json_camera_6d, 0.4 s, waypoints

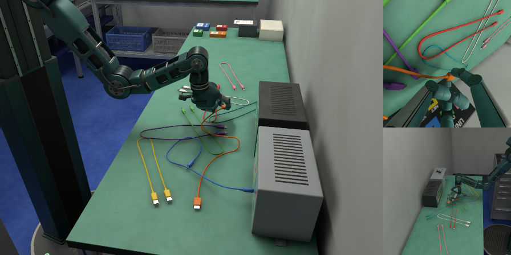R 108 -73 1149, 55 31 78, 51 -86 -2, 27, tips 0 29 106, 16 9 157, -15 9 156. Base. Camera 1488, -1 -83 -56
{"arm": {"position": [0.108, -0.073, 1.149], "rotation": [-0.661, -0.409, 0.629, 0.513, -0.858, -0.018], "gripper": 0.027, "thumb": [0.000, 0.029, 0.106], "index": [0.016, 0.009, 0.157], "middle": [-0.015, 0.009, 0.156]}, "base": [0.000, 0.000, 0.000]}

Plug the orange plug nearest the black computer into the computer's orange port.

{"arm": {"position": [0.117, -0.043, 1.103], "rotation": [-0.188, -0.541, 0.820, 0.675, -0.678, -0.292], "gripper": 0.012, "thumb": [0.000, 0.029, 0.106], "index": [0.001, 0.000, 0.150], "middle": [0.000, 0.000, 0.149]}, "base": [0.000, 0.000, 0.000]}
